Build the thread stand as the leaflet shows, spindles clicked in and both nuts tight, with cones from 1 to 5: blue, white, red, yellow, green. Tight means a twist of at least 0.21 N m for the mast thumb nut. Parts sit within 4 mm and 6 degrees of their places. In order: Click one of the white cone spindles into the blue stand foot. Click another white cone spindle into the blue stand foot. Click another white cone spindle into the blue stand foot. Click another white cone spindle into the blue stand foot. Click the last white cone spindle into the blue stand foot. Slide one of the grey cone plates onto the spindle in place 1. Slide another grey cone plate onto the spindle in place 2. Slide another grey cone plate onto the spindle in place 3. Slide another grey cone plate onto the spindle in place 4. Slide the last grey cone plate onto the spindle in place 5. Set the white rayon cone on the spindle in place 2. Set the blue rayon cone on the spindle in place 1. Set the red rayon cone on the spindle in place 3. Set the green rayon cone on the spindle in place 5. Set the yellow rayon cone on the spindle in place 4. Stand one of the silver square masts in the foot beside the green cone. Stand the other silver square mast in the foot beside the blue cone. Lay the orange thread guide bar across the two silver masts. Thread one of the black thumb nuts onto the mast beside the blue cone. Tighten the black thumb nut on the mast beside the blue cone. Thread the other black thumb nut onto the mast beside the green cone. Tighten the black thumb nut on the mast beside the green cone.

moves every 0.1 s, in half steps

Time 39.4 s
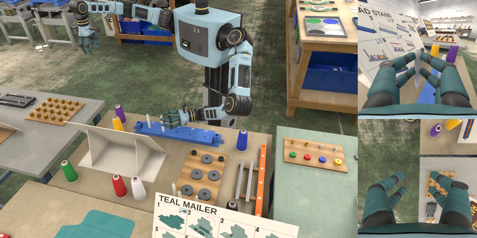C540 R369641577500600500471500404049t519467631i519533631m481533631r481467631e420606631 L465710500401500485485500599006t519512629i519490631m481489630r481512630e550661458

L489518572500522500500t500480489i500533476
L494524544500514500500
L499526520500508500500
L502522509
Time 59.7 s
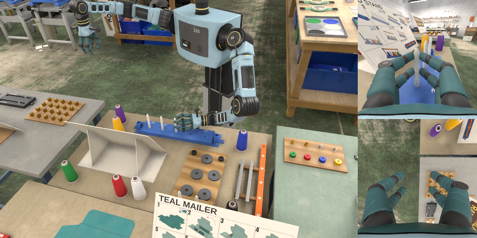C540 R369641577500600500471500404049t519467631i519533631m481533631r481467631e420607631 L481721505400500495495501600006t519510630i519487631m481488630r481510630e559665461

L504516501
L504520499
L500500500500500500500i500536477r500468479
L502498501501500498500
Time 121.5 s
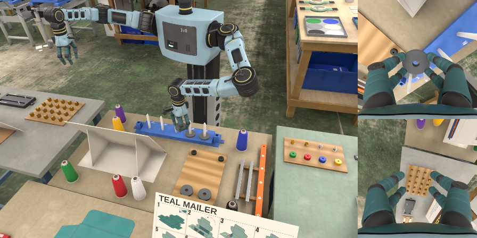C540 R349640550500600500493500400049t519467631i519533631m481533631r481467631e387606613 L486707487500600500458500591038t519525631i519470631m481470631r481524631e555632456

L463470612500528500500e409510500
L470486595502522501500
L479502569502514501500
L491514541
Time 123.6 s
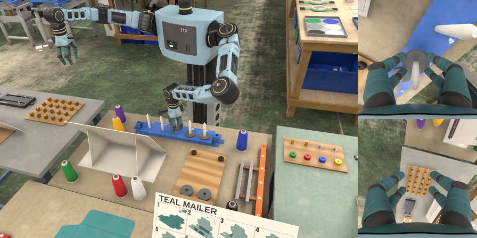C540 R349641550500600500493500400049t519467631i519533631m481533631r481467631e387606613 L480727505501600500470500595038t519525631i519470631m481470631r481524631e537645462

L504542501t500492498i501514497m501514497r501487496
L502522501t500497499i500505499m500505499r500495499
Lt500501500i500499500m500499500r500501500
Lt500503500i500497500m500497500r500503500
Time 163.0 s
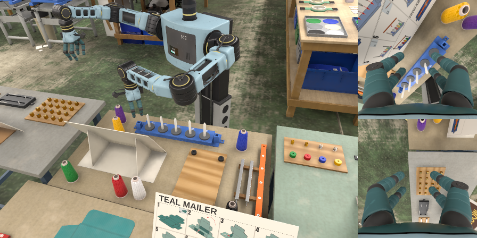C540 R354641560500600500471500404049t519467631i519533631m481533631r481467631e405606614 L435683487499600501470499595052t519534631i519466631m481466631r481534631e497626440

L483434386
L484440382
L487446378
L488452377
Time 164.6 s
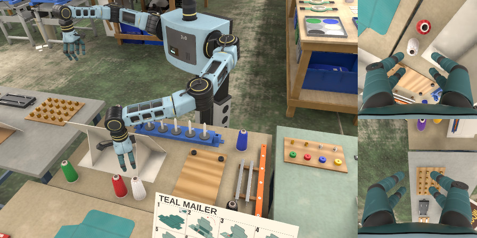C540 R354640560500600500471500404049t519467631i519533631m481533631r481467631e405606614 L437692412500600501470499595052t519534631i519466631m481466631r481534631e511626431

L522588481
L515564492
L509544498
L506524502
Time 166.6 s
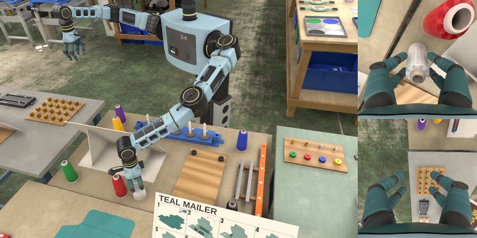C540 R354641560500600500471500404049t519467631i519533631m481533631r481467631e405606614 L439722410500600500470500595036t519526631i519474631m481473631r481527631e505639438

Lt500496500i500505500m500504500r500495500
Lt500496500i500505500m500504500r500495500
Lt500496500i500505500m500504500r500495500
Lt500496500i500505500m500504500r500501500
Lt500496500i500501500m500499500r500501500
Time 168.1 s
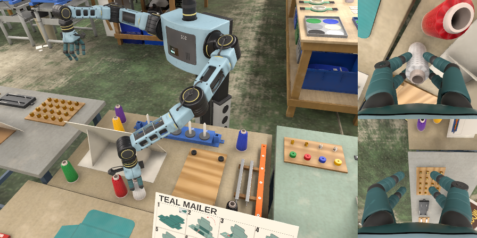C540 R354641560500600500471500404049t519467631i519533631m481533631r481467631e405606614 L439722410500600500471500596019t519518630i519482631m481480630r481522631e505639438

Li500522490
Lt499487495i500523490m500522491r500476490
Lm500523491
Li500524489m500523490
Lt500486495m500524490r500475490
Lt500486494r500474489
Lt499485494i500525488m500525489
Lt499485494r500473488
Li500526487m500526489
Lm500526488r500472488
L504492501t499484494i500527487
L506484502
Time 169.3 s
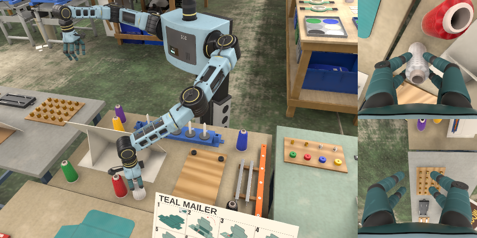C540 R354641560500600500471500404049t519467631i519533631m481533631r481467631e405606614 L439721410500600500471500596019t519518630i519483631m481480630r481521631e505639438

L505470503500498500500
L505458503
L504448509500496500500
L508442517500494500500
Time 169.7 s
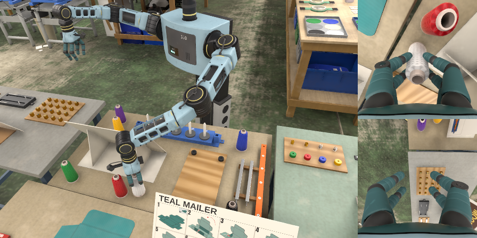C540 R354641560500600500471500404049t519467631i519533631m481533631r481467631e405606614 L439715411500600500469500595019t519518630i519483631m481480630r481521631e508637435

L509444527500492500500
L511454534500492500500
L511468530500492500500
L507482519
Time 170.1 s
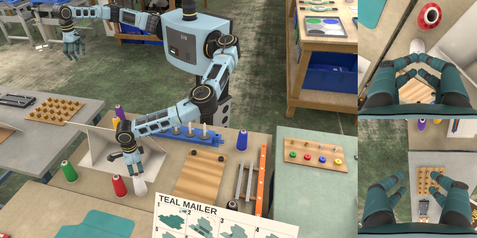C540 R354640560500600500471500404049t519467631i519533631m481533631r481467631e405606614 L441707416500600499465501594000t518508627i519497625m481495625r481506626e514633431

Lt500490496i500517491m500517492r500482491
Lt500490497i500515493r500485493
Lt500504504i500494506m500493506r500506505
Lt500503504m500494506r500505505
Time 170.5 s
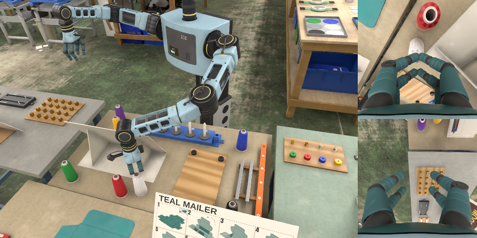C540 R354641560500600500471500404049t519467631i519533631m481533631r481467631e405606614 L440707416500600499464500593000t518510629i519495628m481493628r481507628e514633431

Lt500501503i500497504m500496505r500503504
Lt500498501i500501502m500501502r500499502
Lt500496500m500504500r500496500
Lt500509500i500488500m500491500r500509500
Lt500522500i500475500m500478500r500522500
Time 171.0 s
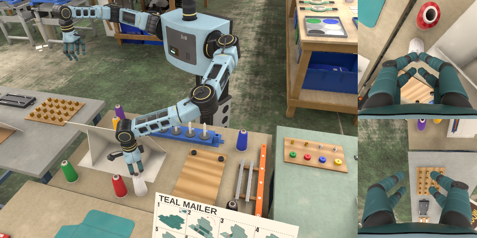C540 R354641560500600500471500404049t519467631i519533631m481533631r481467631e405606614 L441707416500600500464500593008t518513631i519489631m481488631r481511631e514633431

Lt500524500i500473500m500475500r500525500
hold
hold
hold
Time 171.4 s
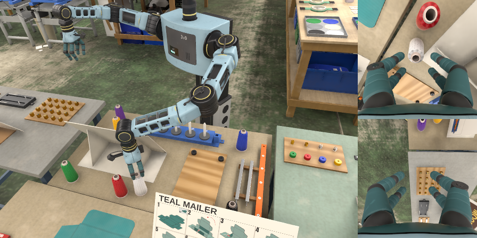C540 R354641560500600500471500404049t519467631i519533631m481533631r481467631e405606614 L441707416500600500464500593051t518534631i519466631m481466631r481533631e514633431

Lr500502500
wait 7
L502502499
L503512497
L502526494
L502542494
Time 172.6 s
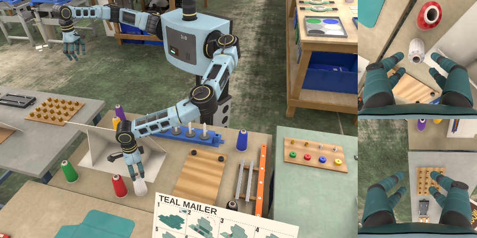C540 R354641560500600500471500404049t519467631i519533631m481533631r481467631e405606614 L440709416500600500464500593052t518534631i519466631m481466631r481534631e513634431

L501552496
L502556499
L502552499
L502540499
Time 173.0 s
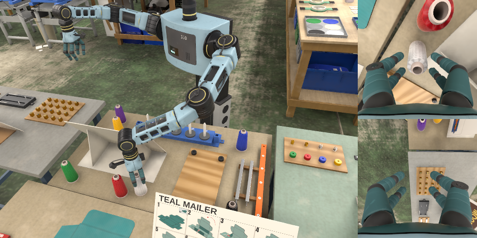C540 R354641560500600500471500404049t519467631i519533631m481533631r481467631e405606614 L440718415500600500464500593052t518534631i519466631m481466631r481534631e510638434

L504526501t500495500i500505500m500505500r500495500
L504512501
Lt500495500i500505500m500505500r500495500
Lt500495500i500506500m500505500r500495500
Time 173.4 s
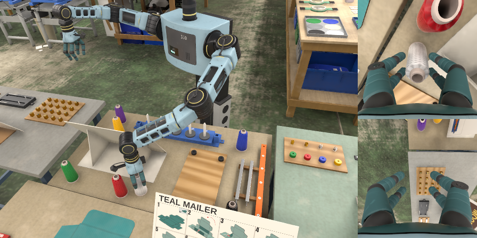C540 R354641560500600500471500404049t519467631i519533631m481533631r481467631e405606614 L440722415500600500464500593043t518529631i519470631m481470631r481530631e509639436

Lt500495500i500506500m500505500r500495500
Lt500495500i500506500m500505500r500495500
Lt500495500i500506500m500505500r500495500
Lt500495500i500506500m500505500r500495500
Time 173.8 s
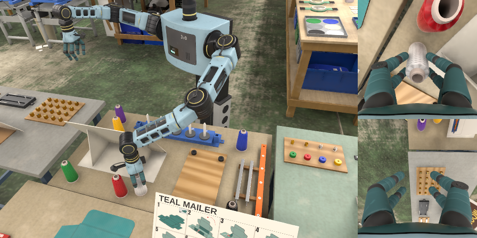C540 R354641560500600500471500404049t519467631i519533631m481533631r481467631e405606614 L440722415500600500464500593031t518523631i519476631m481475631r481525631e510639436

Lt500495500i500506500m500505500r500495500
Lt500499500i500506500m500505500r500495500
Lt500498499i500503499m500502499r500498499
Lt500490497i500514495m500513496r500487496
Lt500484494i500523490m500521491r500479491
Li500522491r500479492
Lt500487495m500519492
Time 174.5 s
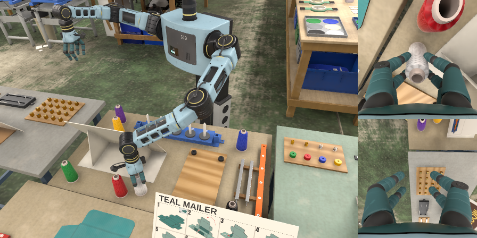C540 R354641560500600500471500404049t519467631i519533631m481533631r481467631e405606614 L440722415500600500464500593022t519519630i519481631m481481630r481519630e510639436

hold
Lm500519493
hold
L502494501502500501500
L502484501
L504466499
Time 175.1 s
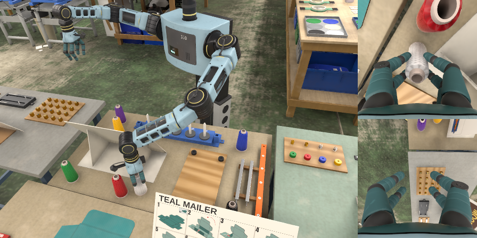C540 R354641560500600500471500404049t519467631i519533631m481533631r481467631e405606614 L440720415500600500464500593022t519519630i519481631m481481630r481519630e510639436

L511446497
L522426496500496500500
L542414497500494500500t500486495i500523490m500521491r500479491
L556410499500492500500t500484494i500526488m500524490r500476490
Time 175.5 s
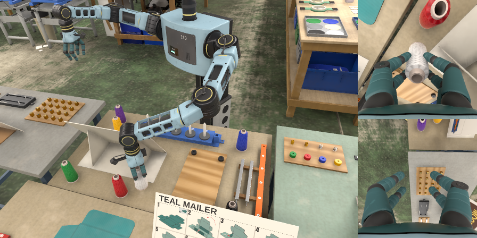C540 R354641560500600500471500404049t519467631i519533631m481533631r481467631e405606614 L444708414499600500462500593022t519519630i519481631m481481630r481519630e516634430

L561420504502490501500t499483493i500529486m500527488r500474488
L554436506502492499500r500473488
L535462507502494499500t499483493
hold
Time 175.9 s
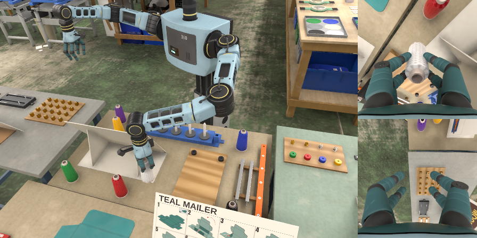C540 R355640560500600500471500404049t519467631i519533631m481533631r481467631e405606614 L452698415499600500458500591021t519519630i519481631m481481630r481519630e527629425

hold
L502498501
hold
B500500501
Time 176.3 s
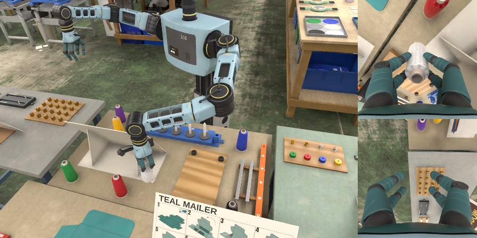C540 R354641560500600500471500404049t519467631i519533631m481533631r481467631e405606614 L452698415500600501458499591021t519519630i519481631m481481630r481519630e527629425

B500498506
B499495515
B498491525
B498487534
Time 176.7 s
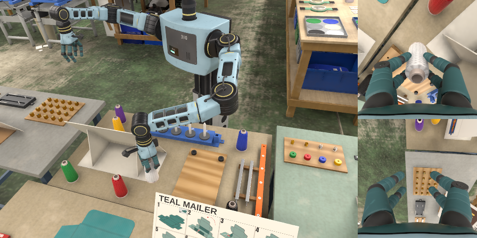C540 R353640554500600500476500403049t519467631i519533631m481533631r481467631e402606611 L458698414500600501453499588021t519519630i519481631m481481630r481519630e531629427

B497484543
B497482552
B497479560
B497476567
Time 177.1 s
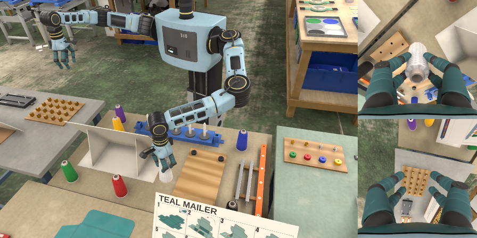C540 R349640535500600500492500400049t519467631i519533631m481533631r481467631e389606600 L474698414499600501440499580021t519519630i519481631m481481630r481519630e544629437

B496474572
B496473577
B496472581
B496471583
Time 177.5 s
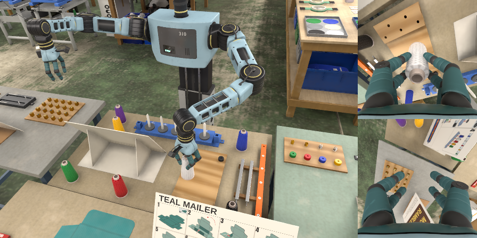C540 R348640507500600500514500401049t519467631i519533631m481533631r481467631e373606580 L498698417499600500424499565021t519519630i519481631m481481630r481519630e560629454

B496470584
B496469585
B496470585
B497471582
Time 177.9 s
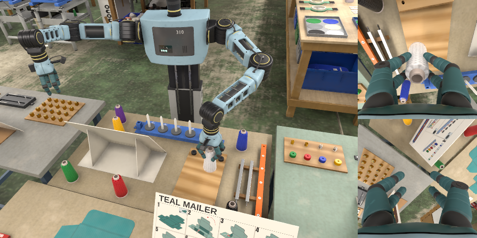C540 R355641477500600500538500408049t519467631i519533631m481533631r481467631e361606555 L522698426499600500410499544021t519519630i519481631m481481630r481519630e573629478

B497472578
B496474574
B496476569
B497478563
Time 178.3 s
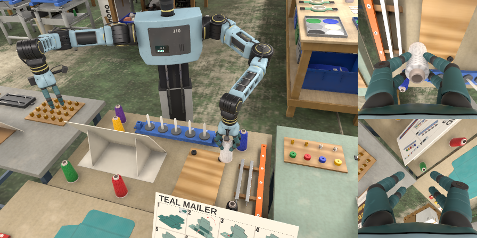C540 R366641454500600500556500417049t519467631i519533631m481533631r481467631e356606530 L540698439499600500403499525021t519519630i519481631m481481630r481519630e580629501

B497480556
B497483547
B498486538
B498490529
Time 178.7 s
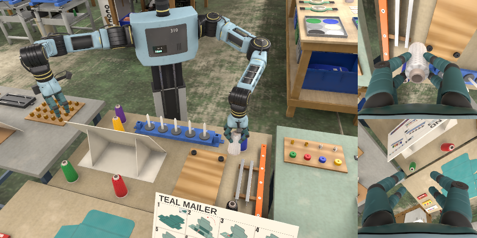C540 R375641441500600500567500425049t519467631i519533631m481533631r481467631e356606513 L549698448499600500401499512021t519519630i519481631m481481630r481519630e581629516

B499493520
B499497510
hold
Li501529486m501526488r501473488
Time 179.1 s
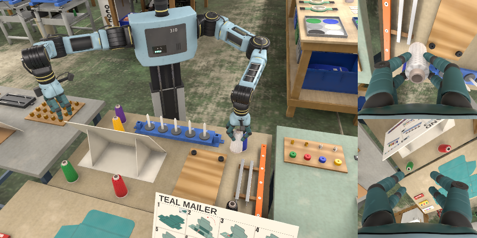C540 R377641438500600500569500427049t519467631i519533631m481533631r481467631e356606509 L552698450499600500400499509021t519519630i519481631m481481630r481519630e581629521

Li501529486m501526488r501473488
Li501529486m501526488r501473488
Li501529485m501526487r501473487
Li501529486m501526488r501473487
Li501529486m501526488r501473487
Li501528486m501526488r501473487
Li501528486m501526488r501473487
Li501529486m501526488r501473487
Lt499483494i501529486m501526488r501473487
Li501529486m501526488r501473487
L498494508i501528486m501526488r501473487
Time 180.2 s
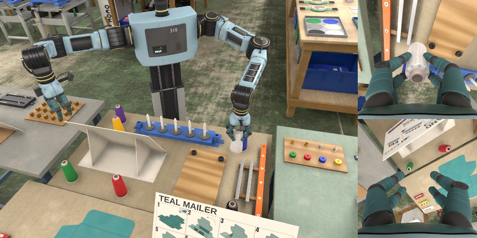C540 R377641438500600500569500427049t519467631i519533631m481533631r481467631e356606509 L552698450499600500400499509021t519519630i519481631m481481630r481519630e581629520

L490482522500496500500i501528486m501526487r501473487
L478466542500494500500i501528486m501526487r501473487
L461454562500490500500i501528486m501526487r501473487
L443448574501490498500i501528486m501526487r501473487
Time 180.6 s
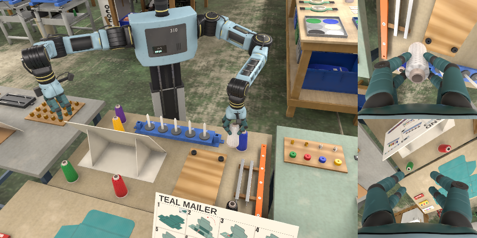C540 R377641438500600500569500427049t519467631i519533631m481533631r481467631e356606509 L547693457500600499400500505021t519519630i519481631m481481630r481519630e584627523

L425452579501488498500i501528486m501526487r501473487
L413458578500488500500i501528486m501526487r501473487
L405468576502488501500i501528486m501526488r501473487
L399474574502488501500i501528486m501526488r501473487
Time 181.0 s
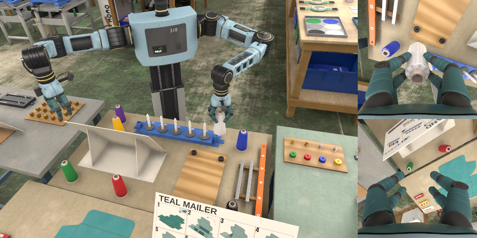C540 R377640438500600500569500427049t519467631i519533631m481533631r481467631e356606509 L532686470501600499400501498021t519519630i519481631m481481630r481519630e586626525

L397482574502490501500i501528486m501526487r501473487
L397488576501490502500i501528486m501526487r501473487
L398492578501488502500i501528486m501526488r501473487
L401496581502488501500i501528486m501526488r501473487
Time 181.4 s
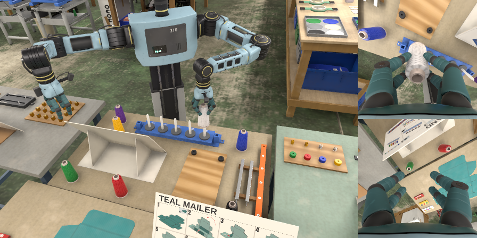C540 R377641438500600500569500427049t519467631i519533631m481533631r481467631e356606509 L514684483500600499400500491021t519519630i519481631m481481630r481519630e582627521

L411502584502488501500i501528486m501526488r501473487
L424510581502488501500i501528486m502526488r502473487
L446518570501488502500i502528486m502526488r502473487
L465522553i502528486m502526488r502473487
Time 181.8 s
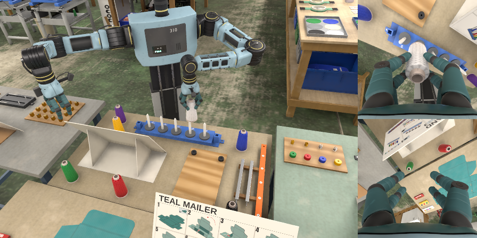C540 R377641438500600500569500427049t519467631i519533631m481533631r481467631e356606509 L501686496500600499401500484021t519519630i519481631m481481630r481519630e575631516

L483524531i502528486m502526488r502473487
L494522515500498500500i502528486m502526488r502473487
L498514506i502528486m502526488r502473487
L501506502i502528486m502526488r502473487
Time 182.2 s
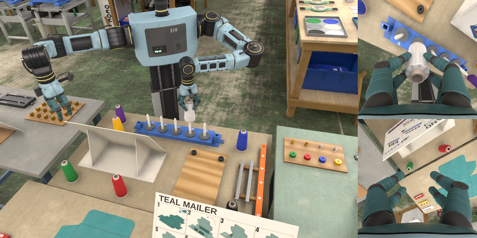C540 R377640438500600500569500427049t519467631i519533631m481533631r481467631e356606509 L500689498500600500402500483021t519519630i519481631m481481630r481519630e574633515

Li502528486m502526488r502473487
Li502528486m502526488r502473487
Li502528486m502526488r502473487
Li502528486m502526488r502473487
Li502528486m502526488r502473487
L502500501i502528486m502526488r502473487
Li502528486m502526488r502473487
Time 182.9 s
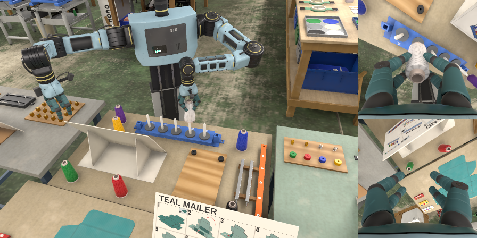C540 R377641438500600500569500427049t519467631i519533631m481533631r481467631e356606509 L500689498500600500402500483021t519519630i519481631m481481630r481519630e574633515

Li502528486m502526488r502473487
Li502528486m502526488r502473487
Li502528486m502526488r502473487
Li502528486m502526488r502473487
Li502528486m502526488r502473487
L501504502i502528486m502526488r502473487
L499510502i502528486m502526488r502473487
L499522502i502528486m502526488r502473487
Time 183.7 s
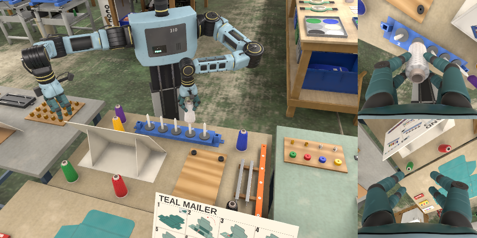C540 R377641438500600500569500427049t519467631i519533631m481533631r481467631e356606509 L500691498500600500402500483021t519519630i519481631m481481630r481519630e574634515

L499532502502500501500i502528486m502526488r502473487
L499550502i502528486m502526488r502473487
L501564502i502528486m502526488r502473487
L501574502i502528486m502526488r502473487
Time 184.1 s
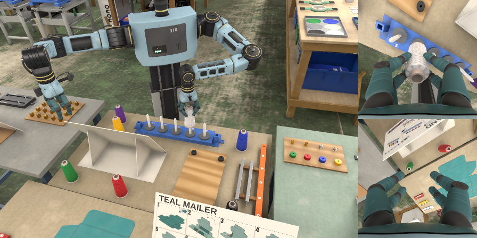C540 R377641438500600500569500427049t519467631i519533631m481533631r481467631e356606509 L499700498500600501402501483021t519519630i519481631m481481630r481519630e573637516

L501576502i502528486m502526488r502473487
L501566504i502528486m502526488r502473487
L501554504498500501500i502528486m502526488r502473487
L503538505i502528486m502526488r502473487
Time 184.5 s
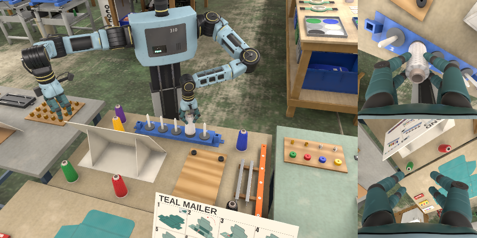C540 R377641438500600500569500427049t519467631i519533631m481533631r481467631e356606509 L499711498500600501401500483021t519519630i519481631m481481630r481519630e572642518

L501524502t499485494i502526487m502524489r502475488
L501512502t500493498i501512496m501511496r501488496
Lt500501500i500499500m500499500r500501500
Lt500503500i500497500m500497500r500503500
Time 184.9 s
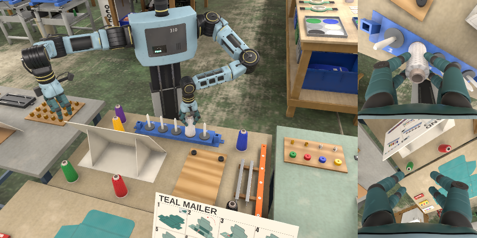C540 R377640438500600500569500427049t519467631i519533631m481533631r481467631e356606509 L499713498500600500402500483024t519520631i519480631m481479631r481520631e571643518

Lt500504500i500496500m500496500r500504500
Lt500512500i500488500m500489500r500511500
Lt500513500i500487500m500487500r500513500
Lt500508500i500490500m500490500r500509500
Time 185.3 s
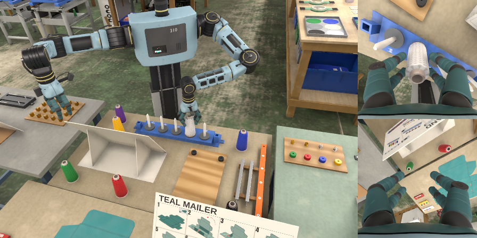C540 R377641438500600500569500427049t519467631i519533631m481533631r481467631e356606509 L499714498500600500402500483046t519532631i519469631m481469631r481531631e571643518

Li500497500m500496500r500504500
hold
hold
L501484502
L501464502
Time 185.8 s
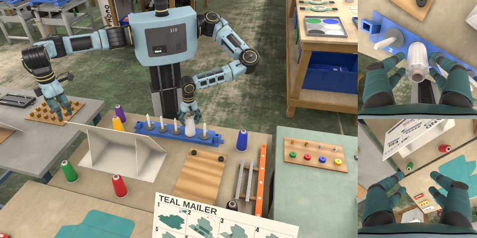C540 R377641438500600500569500427049t519467631i519533631m481533631r481467631e356606509 L499712498500600500402500483049t519533631i519468631m481467631r481533631e572643518

L506440500e511468491
L511424497t500501500i500498500m500499500r500502500
L528424489500496500500
L551436479500490500500
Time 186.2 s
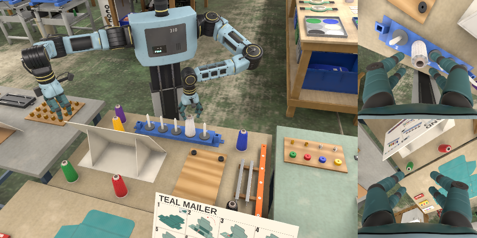C540 R377641438500600500569500427049t519467631i519533631m481533631r481467631e356606509 L502700496500600500402500481050t519533631i519467631m481467631r481534631e574637517

L580460466500482500500
L603480455502474501500
L616496453502468501500
L623504452500462500500
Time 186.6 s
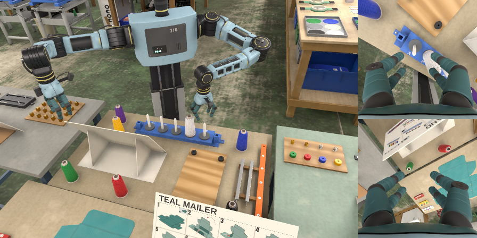C540 R377640438500600500569500427049t519467631i519533631m481533631r481467631e356606509 L519697489499600500406499466051t519533631i519466631m481467631r481534631e584632525

L624510455501460498500
L624512455499458498500
L625512457499458498500
L625512459499460498500
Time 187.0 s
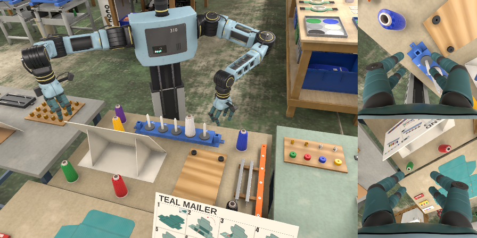C540 R377641438500600500569500427049t519467631i519533631m481533631r481467631e356606509 L540699481499600500417500444051t519533631i519466631m481467631r481534631e591630535

L624512463500462500500
L620512468500466500500
L602516476498472499500
L579520484499480498500
